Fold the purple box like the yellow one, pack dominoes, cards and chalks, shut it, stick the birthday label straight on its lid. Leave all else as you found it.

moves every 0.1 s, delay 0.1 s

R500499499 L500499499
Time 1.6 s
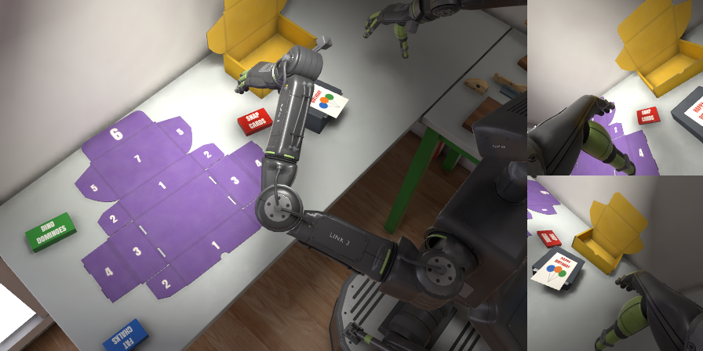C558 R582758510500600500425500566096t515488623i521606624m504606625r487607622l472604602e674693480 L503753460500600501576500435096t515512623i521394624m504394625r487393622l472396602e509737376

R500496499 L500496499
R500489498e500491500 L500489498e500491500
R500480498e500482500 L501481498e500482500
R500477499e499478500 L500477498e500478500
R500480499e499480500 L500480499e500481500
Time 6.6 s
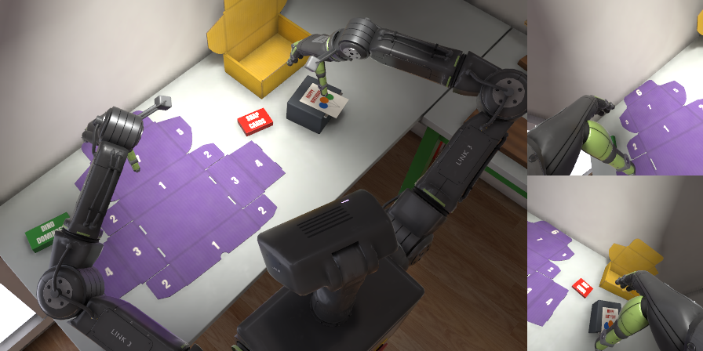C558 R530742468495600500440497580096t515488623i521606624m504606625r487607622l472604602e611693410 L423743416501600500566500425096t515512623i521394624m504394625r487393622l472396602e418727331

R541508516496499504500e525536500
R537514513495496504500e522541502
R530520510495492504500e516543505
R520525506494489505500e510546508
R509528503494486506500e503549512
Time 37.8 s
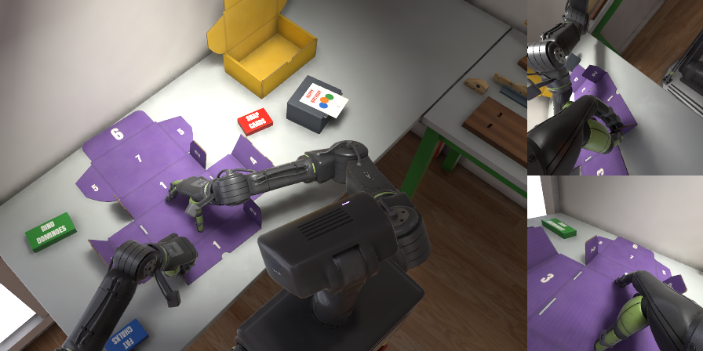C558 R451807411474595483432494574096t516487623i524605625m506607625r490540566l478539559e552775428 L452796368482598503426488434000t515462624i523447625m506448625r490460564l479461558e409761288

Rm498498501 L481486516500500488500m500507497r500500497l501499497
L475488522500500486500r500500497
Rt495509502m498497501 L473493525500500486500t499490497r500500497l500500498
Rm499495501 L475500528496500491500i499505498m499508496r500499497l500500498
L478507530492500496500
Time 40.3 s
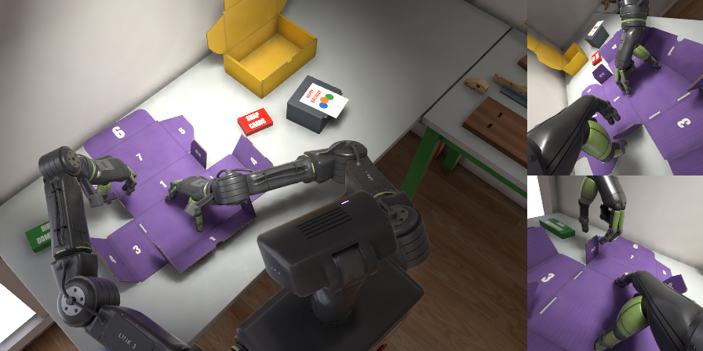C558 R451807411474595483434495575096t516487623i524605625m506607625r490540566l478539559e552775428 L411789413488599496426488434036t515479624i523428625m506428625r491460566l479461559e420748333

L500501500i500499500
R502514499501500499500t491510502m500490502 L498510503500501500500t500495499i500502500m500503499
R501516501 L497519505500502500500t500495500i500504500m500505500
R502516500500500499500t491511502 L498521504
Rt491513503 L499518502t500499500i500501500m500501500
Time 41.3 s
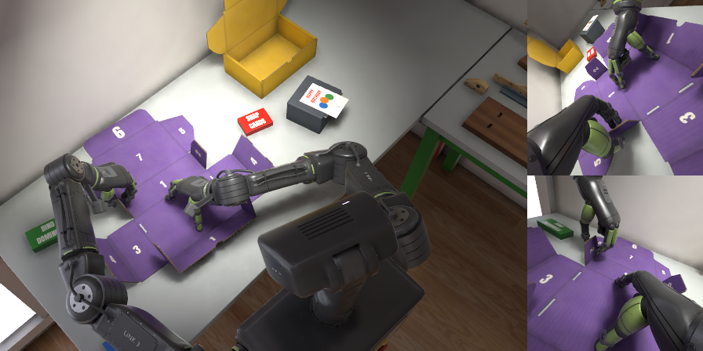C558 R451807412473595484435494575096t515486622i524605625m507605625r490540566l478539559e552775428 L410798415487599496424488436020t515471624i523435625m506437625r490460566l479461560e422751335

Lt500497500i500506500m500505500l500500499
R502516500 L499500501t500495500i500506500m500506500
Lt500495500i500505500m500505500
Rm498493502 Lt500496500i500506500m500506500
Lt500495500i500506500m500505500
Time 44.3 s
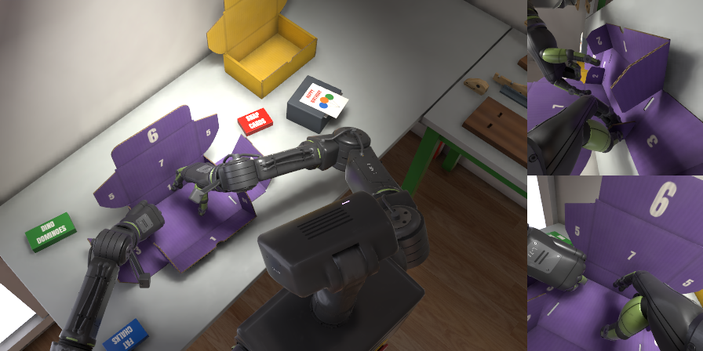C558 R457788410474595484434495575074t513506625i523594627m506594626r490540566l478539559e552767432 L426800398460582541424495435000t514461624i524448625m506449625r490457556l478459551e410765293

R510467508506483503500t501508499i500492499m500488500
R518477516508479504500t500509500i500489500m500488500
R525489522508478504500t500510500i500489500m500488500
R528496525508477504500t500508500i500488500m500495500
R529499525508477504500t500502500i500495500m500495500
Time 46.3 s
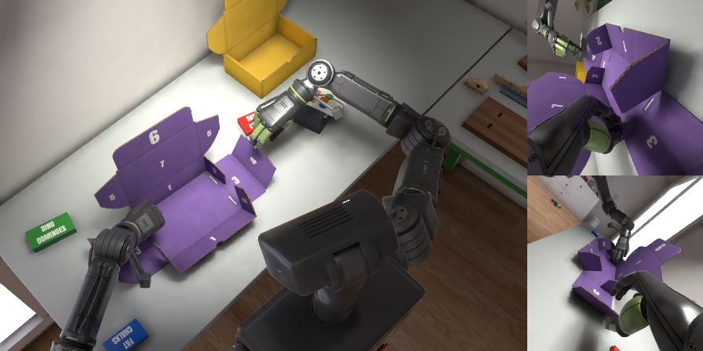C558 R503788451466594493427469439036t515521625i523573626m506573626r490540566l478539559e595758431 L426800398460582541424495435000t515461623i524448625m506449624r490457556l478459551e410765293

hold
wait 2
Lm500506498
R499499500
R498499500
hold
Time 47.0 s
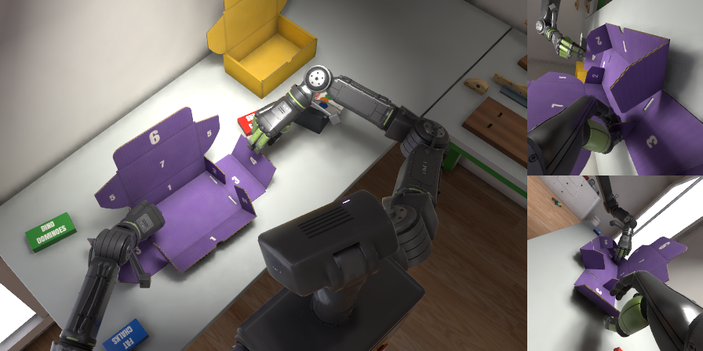C558 R502790451466594494427470438036t515521625i523573626m506573626r490540566l478539559e595759431 L426800398460582541424495435000t515461623i524448625m506449624r490457556l478459551e410765293

hold
hold
R496506495t500503499i500498499m500498499
R492513491500500499500t501508498i500495499m500495498r500500498l501501498
R491517490t500502500i500499500m500499500r500500501l501500500
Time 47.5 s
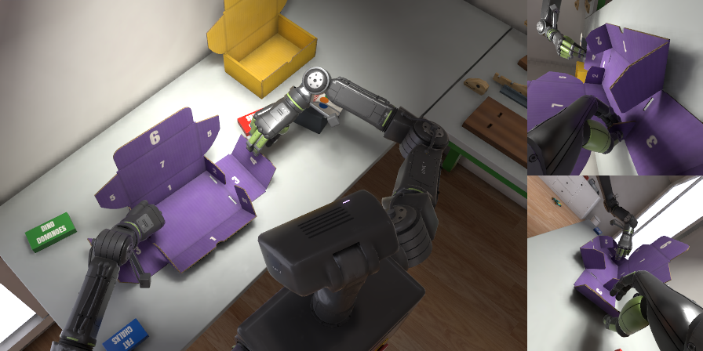C558 R500792449466594494427470438033t515523624i523572625m506571625r490540565l478539559e594760431 L426800398460582541424495435000t515461623i524448625m507449624r490457556l478459551e410765293

R493515492t500505500i500498500m500498500r500500499l500500499
R496510495t500501501i500497501m500497501r500500501l500500501
R498503498t500503500i500496500m500496500
Rt500503500i500495500m500496500
Rt500503500i500494500m500495500
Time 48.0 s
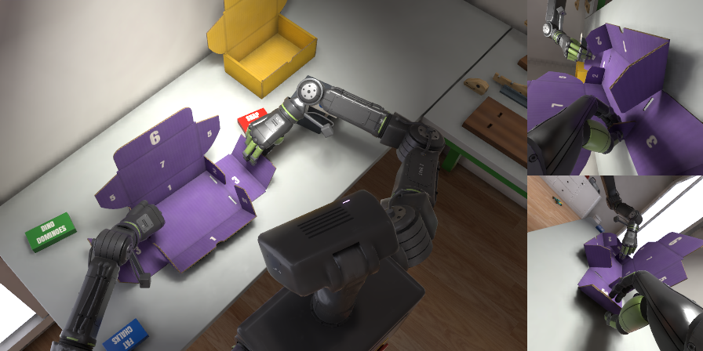C558 R498798447467594494427470438023t515529624i523567625m506566625r490540566l479539559e593763430 L426800398460582541424495435000t515461623i524448625m507449624r490457556l478459551e410765293

Rt500503500
Rt500503500i500495500m500495500
Rt500503500i500494500m500495500
Rt500503500i500494500m500495500
Rt500503500i500494500m500495500
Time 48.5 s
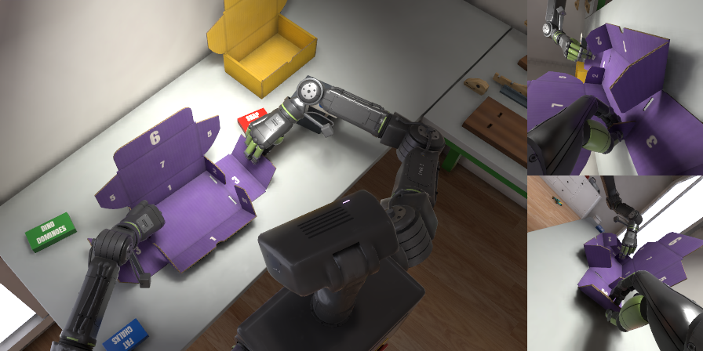C558 R498798447467594494427470438010t516533624i523558626m506559625r490540566l479539559e593762430 L426800398460582541424495435000t515461623i524448625m507449624r490457556l478459551e410765293

Rt499503500i500494500m500495500
Rt499504500i500495499m500495500
Rt500504500m500496500
Rt501504499i499496499m500499499
Rt501510496i498493497m500497497r500500498l500500498
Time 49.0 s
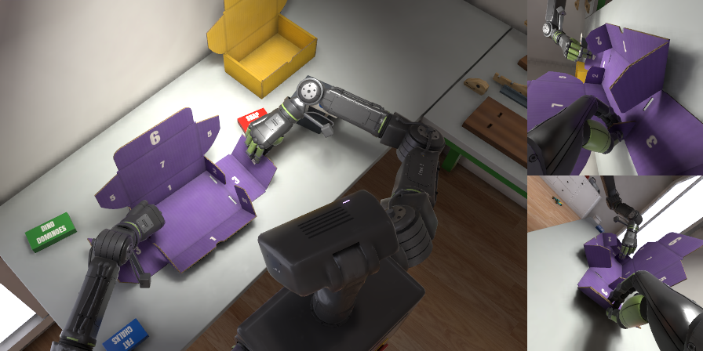C558 R498798447467594494427470438001t515536625i524553626m506552626r490540566l479539559e593762430 L426800398460582541424495435000t515461623i524448625m507449624r490457556l478459551e410765293

Rt502516494i498490496m499494496r500500497
R499498499501500499500i498491496l501500497
R493490494506500493500t501516494i497490496r500500497
R487483488511499487500r500500497l501501498
R483480485513499485500r500500497l500500498e480482512 L498504499
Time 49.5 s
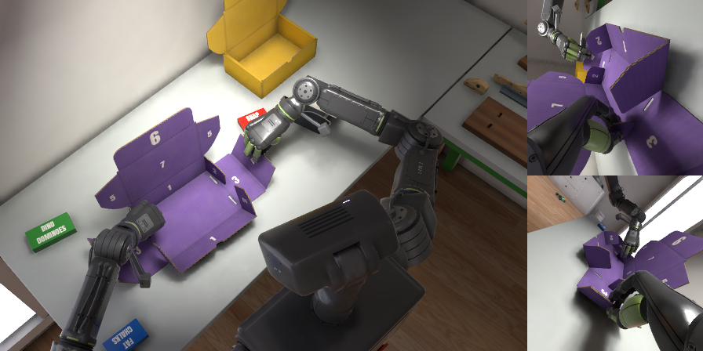C558 R496795445473596499426479437000t515538624i524552625m506551624r491540562l479539556e592761431 L426800398460582540424495435000t515461623i524448625m507449624r490457556l478459551e410765293

R482481484514500485500
R481483483514500485500r500500497l500500498
R480484482513500485500
R479486482513501485500
R478488480514501485500t502514495m500494497r499501498l500501498 Lt506482493i497509496
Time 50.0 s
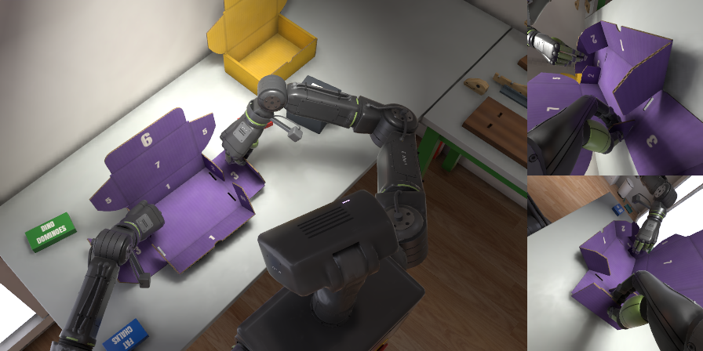C558 R487786438502597524425517436000t515539623i523551625m506552625r491540558l479540553e576753437 L426800398460582540424495435000t516462623i524448625m506450624r490457556l478459551e410765293

R476490478513500485500
R474492477512499486500
R471496475511500487500m500492496r500502499l500501499
R472499475509500489500t502511496i499493497m500494497r500501500
R483499483505499493500t501504499i500498499m500498499
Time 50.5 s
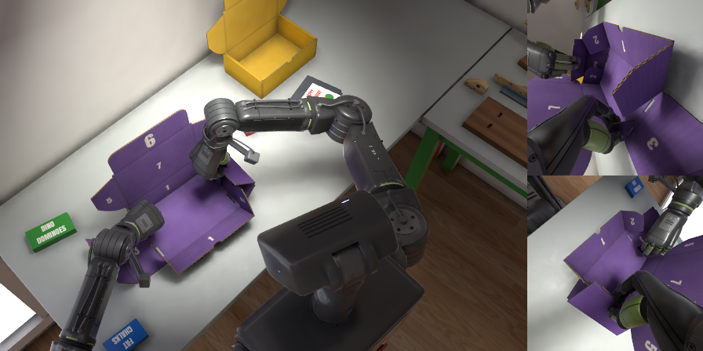C558 R475782427527585546434551444000t515538623i523551625m507552625r490542556l478541551e549746437 L426801398460582540424495435000t516462623i523448625m506450624r490457556l478459551e410765293

R494498493t500499500i500501500m500501500r500499500l500499501
R500496499t499497500i500503500m500503500r500499500
R501494500t499495500i500505500m500505500
R501491500t500482500i500519500m499518500r500499504l501498502
R501487500t501474499i500522500m499520500l501499505
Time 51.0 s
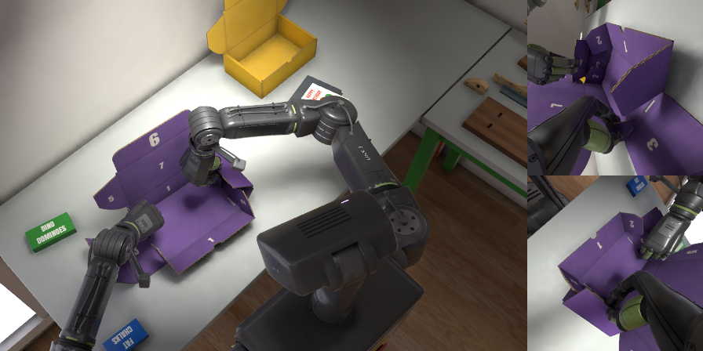C558 R472780425530583548437555445009t514533624i524556625m507558625r490541557l478540552e541743435 L426801398460582540424495435000t516462623i523448625m506449624r490457556l478459551e410765293

R504480502t501484500i499517500m499516500r500500506
R509476504500500501500t500501500i500503500m500503500l500500503
R517486499499500505500i500498500r500501503l500500502 Lt504482493i499508497m499505498
R523501491497499510500r500500502l500500502e535508509
R526508487495498516500r500500502e548515509
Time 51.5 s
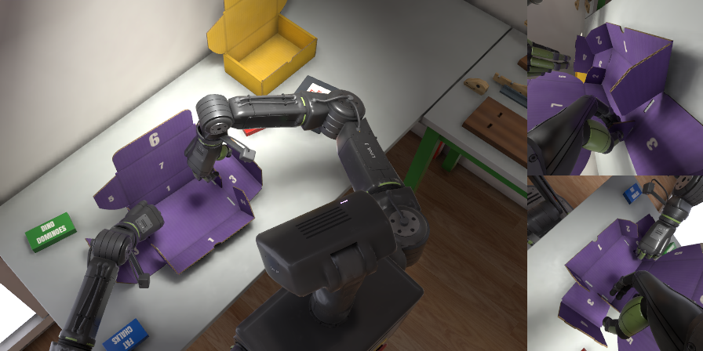C558 R476772425525585547434550444038t515520624i524573626m506573625r490541564l478539557e544740437 L426801398460582541424495435000t516461623i524448625m506449625r490457556l478459551e410765293

R527509486494497519500r500500502l501500502
R527510486493497520500
R523511488493497520500
R515515492495497515500
R507516497497498510500
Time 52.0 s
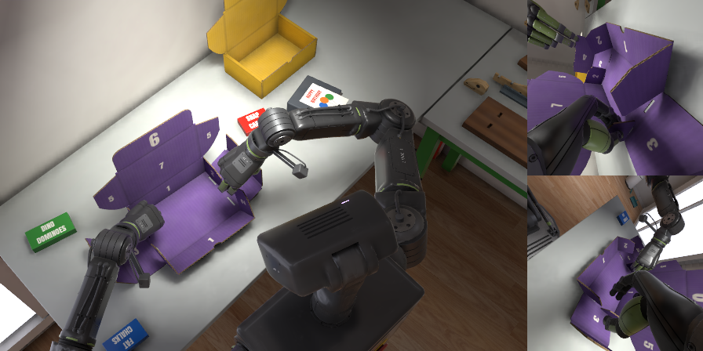C558 R488779417491592538425518437037t515521624i524573626m506573625r490540566l479539560e574750438 L426801398460582540424495435000t516461623i524448625m506449625r490457556l478459551e410765293

R502511499
hold
hold
R500499499500500500500
R500502499t500503500i500497500m500497500
R496515497501501499500t500504500
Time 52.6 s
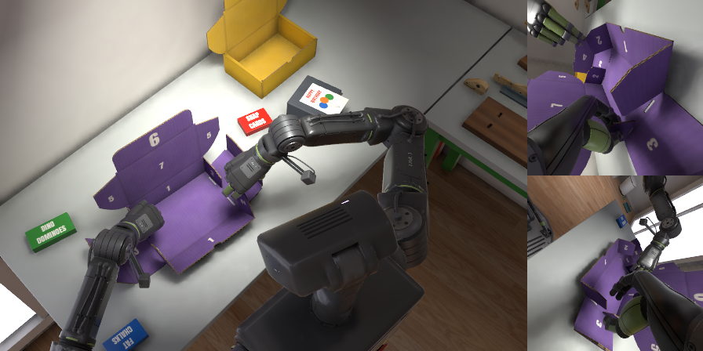C558 R489783417485592536425513436037t515521624i524573626m506573625r490540566l479539560e582753436 L426801398460582540424495435000t516461623i524448625m506449625r490457556l478459551e410765293

R493527494502501498500i500495500m500496500
R494527495t500500501i500499500m500499500
R498520498501500499500t500505499i500497499m500497499r500500499l500500499 Lt504483494
R500510499t500504500i500495500m500495500r500499500l500499500
R500502499500500500500t500505500l500499500
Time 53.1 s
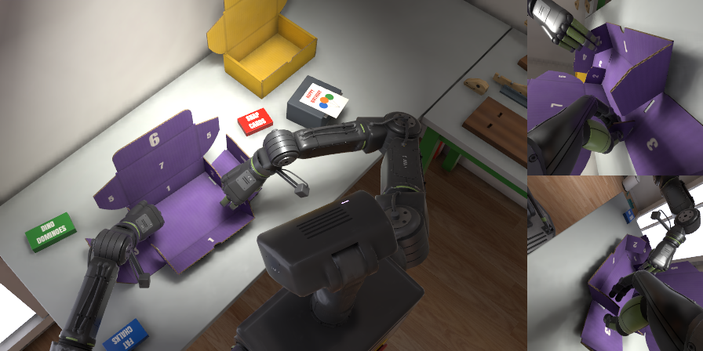C558 R487794416487592538424516436028t515525624i524568625m506568625r490541566l479539559e580758435 L426801398460582540424495435000t516461623i524448625m506449625r490457556l478459551e410765293

Ri500496500m500496500r500500501l500500501
Rt500504500i500494500m500495500l500501500
Rt500504500m500495500
Rt500504500i500495500m500495500
Rt500504500i500494500m500495500
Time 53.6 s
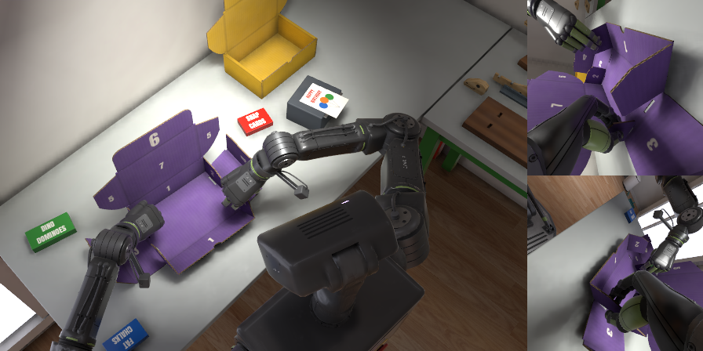C558 R487795415487592538424516436013t515531624i524560626m506560625r490540566l479539560e580759435 L426801398460582540424495435000t516461624i524448625m506449625r490457556l478459551e410765293

Rt500504500i500494500m500495500
Rt500504500i500494500m500495500
Rt500505500i500497500m500495500
Rt500505498i499496498m500499499r500500499
Rt501511496i498494497m500497498r500500497l500500498
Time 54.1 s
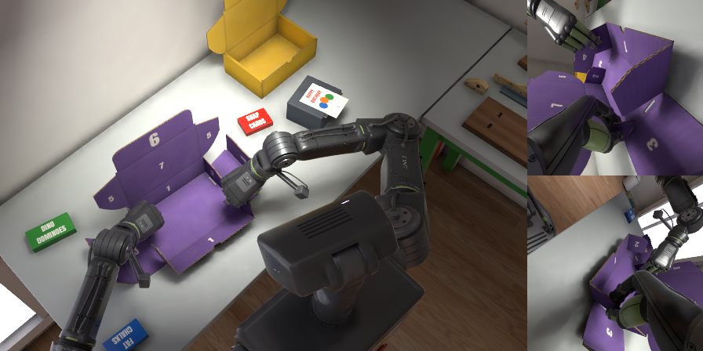C558 R487795415487592538424516436002t515536625i524554626m506553625r490540567l479539560e580759435 L426801398460582540424495435000t516461624i524448625m506449625r490457556l478459551e410765293

Rt501516493i497490495m499495496l501500497
R499500501499500500500t501515494r500500497
R494501506494501497500i497489496m500495497r500500497l501501497
R489502512488502495500m500495498r500500497 L500503499500500500500
R486505514485502493500r500500497l500500498 L499504496503501502500
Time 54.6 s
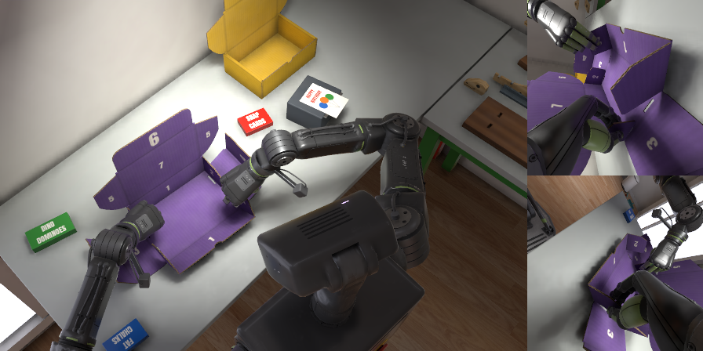C558 R486795416489593534424514436000t515538623i523553625m506551623r490540562l479540556e579759435 L426800398460582540424495435000t516461624i524448625m506449625r490457556l478459551e410765293

R486508514485502492500r500500497l500500498 L498504493506501505500
R487510512487501491500 L499504493508501507500
R489512510488501490500i499492497m500494497r500501498l500501498 L501504495508500508500
R490513508489500488500 L501505497509500508500
R492513507490499489500 L501505498509501508500
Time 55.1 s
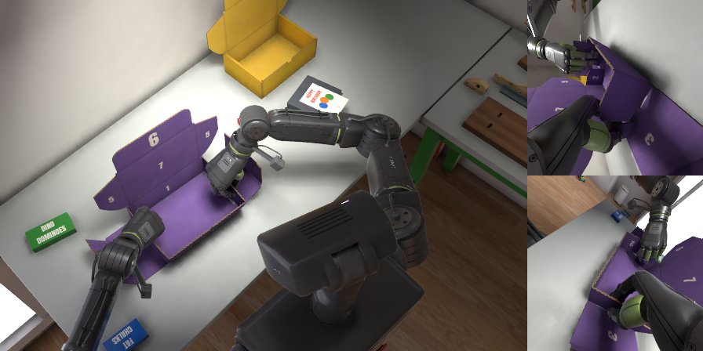C558 R479799422504600509424509436000t514538623i523551625m506552624r491540558l479540553e567761436 L425801397453573550424495436000t515461624i524448625m506448625r490457556l478459551e411767287

R495510504494499493500m499493496r499501498l500501499 L501505498509501508500
R499506501 L501505498510500508500
L501505497510500509500
Rt502511496i498495498m499495497r500501500 L501505497509500508500
R502500500t501504499i499498499m500498499 L500505498506500505500
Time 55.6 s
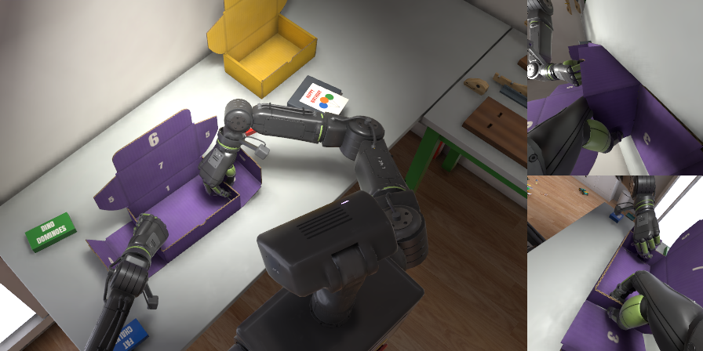C558 R477802423515599499425510434000t514538623i524550625m506552625r490542556l478542551e559761435 L425801396444554563423495436000t515461624i524448625m506448626r490457556l478459551e414773280

R502497500t500499500i500501500m500501500r500500501
R500494499t500497500i501503500m501503500r500499500 L500506498
R499489498t500496500i500505500m500505500
R498474497t501489500i500515500m500512500r500499504l500499501e496486504
R498460497i500512500l501497503
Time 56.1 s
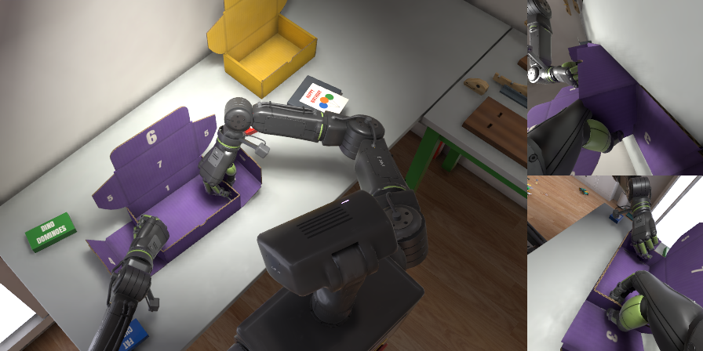C558 R477800423515599499425511434005t514534624i524554625m506555624r490541557l478542551e559760436 L425800397443550565423496436000t516462624i524448625m506448626r490457556l478459551e415774279

R499454498t500495500l501498506
R501453499i500503501m500504501r500501504
R504452502499500504500t500501501r500500504l500500503 Lt503483493
R510454507497501509500i500501500r500500503l500500502
R523471519495502516500r500500502l500500502
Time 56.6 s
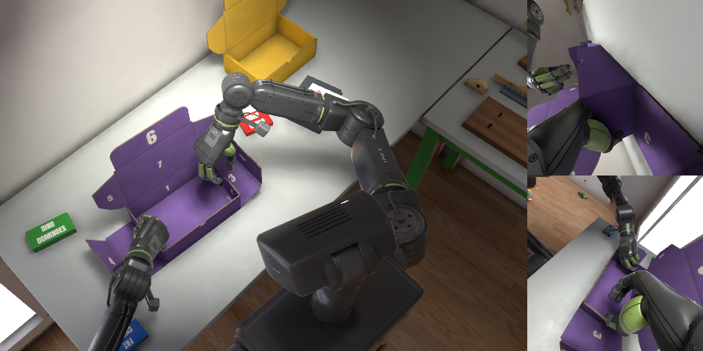C558 R477776423512599499425508434026t515526624i524567626m506567625r490541563l479539557e557750438 L425800397443550565424496436000t516462624i524448625m506448626r490457556l478459551e415774279

R535488530493503521500r500500502e561510498
R542498536492504524500
R541501536492504525500
R538508533493504524500
R533517529493504524500
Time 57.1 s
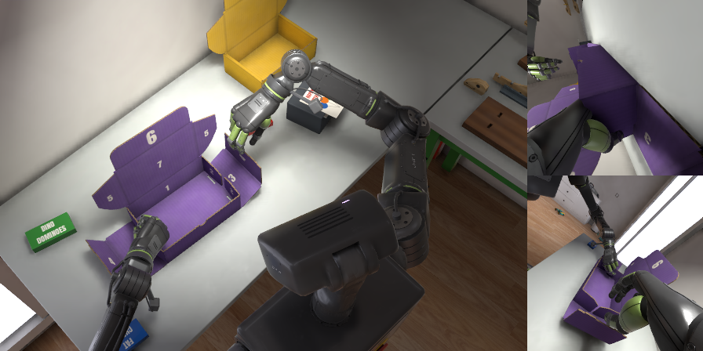C558 R493768438473595487426471440025t515527625i524567625m506567625r490541566l479539559e586754435 L425800397443550565423496436000t516461624i524448625m506448626r490457556l478459551e415774279

R521532518492504524500
R509545507493504523500
R502546501496503515500e509525485
R500538499498501506500e501516492
R499521498
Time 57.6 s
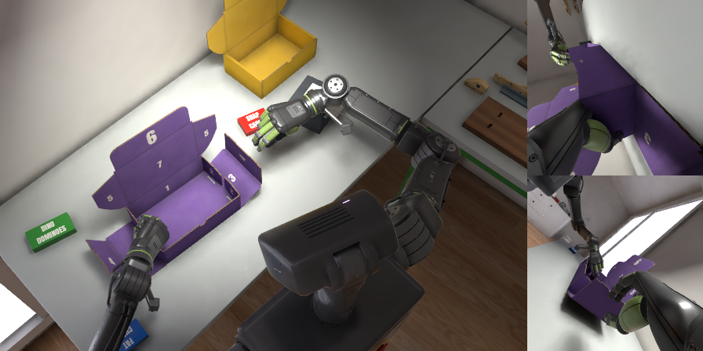C558 R502785447437575480440437451025t515527625i524567625m506567625r490541566l479539559e602766424 L425800397443550565423496436000t516461624i524448625m506448626r490457556l478459551e415774279

Lt502483493i497507497m500507496
hold
hold
hold
R495500499500499501500t500497500i500503500m500503500 Li499506498
R491501499500498501500t500495500i500505500m500505500
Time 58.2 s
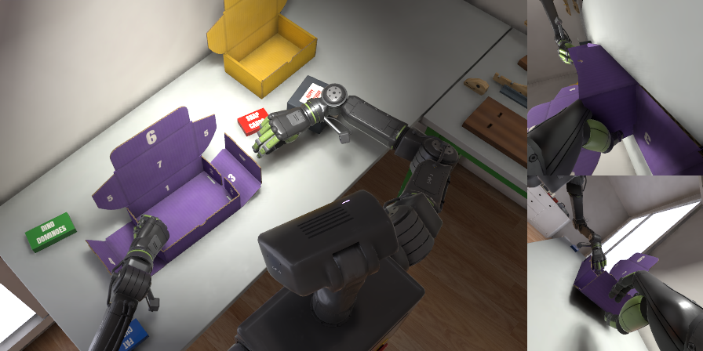C558 R502791447436574480441436451025t515527625i524567625m506567625r490541566l479539559e602768424 L425800397443550565423496436000t515461624i522448625m507448625r490457556l478459551e415774279

R490502496t500495500i500505500m500505500
R490501493499499501500t500496500i500504500m500504500
R490501491t500496500i500504500m500504500
R490501491499500501500t500495500i500504500m500504500
R489501489i500503500m500504500
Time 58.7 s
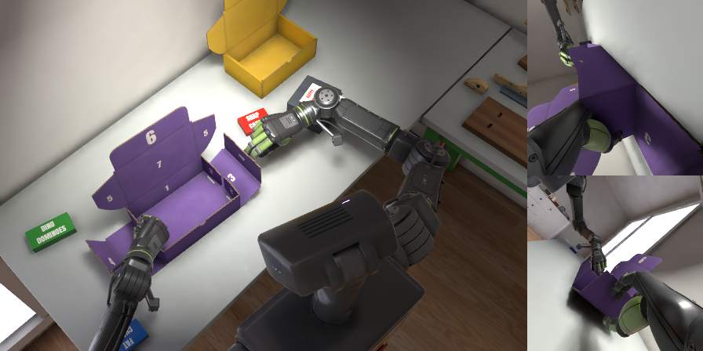C558 R497792444435573477443434451038t515520625i524574625m506574625r490541566l479539559e598771424 L425800397443550565423496436000t515461624i523448625m507448625r490457556l478459551e415774279

R486501487499500501500i500503500
R480501482498500502500m500501500
R475500477498500503500
R473496475499501502500e490506500
R473492475e490501503
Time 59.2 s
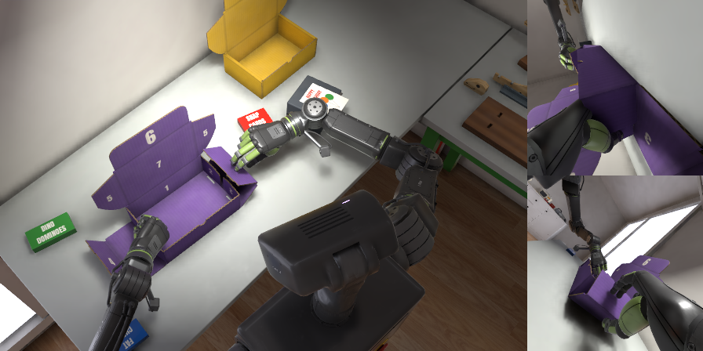C558 R488793436433570475446431453046t514517625i524577625m506578625r490541566l479539559e594776423 L425800397443550565423496436000t515461624i523447625m507448625r490457556l478459551e415774279

R475491477504501497500
R479493480508502495500t501501500m500499500
R487496486512503493500i499499501
R494501491515504491500t501505499i500498500m500498499
R497503495516504491500t501509499i500496499m500497499r500500498l500500498
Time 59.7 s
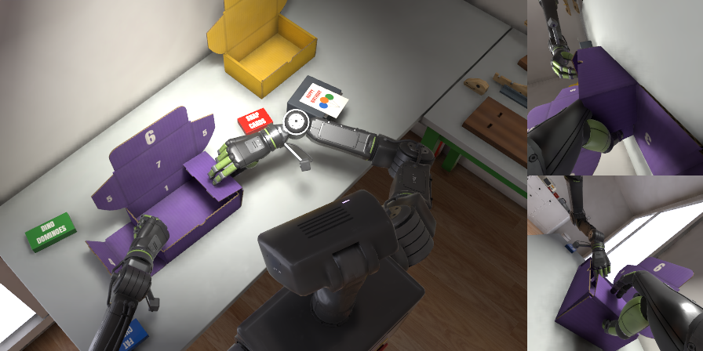C558 R476790426437576485440440447047t514515625i524578626m506577625r490541566l479539559e590773427 L425800397443550565423496436000t515461624i523447625m507448625r490457556l478459551e415774279

R497504495516503491500r500500497
R498504495516503490500i500496500m500497500l500500497
R498505496516502490500t501505499i500495500m500497500r500500498
R499506497517501490500 Lt502484494m499508495
R499506497517501490500t501504500i499495500m500498500
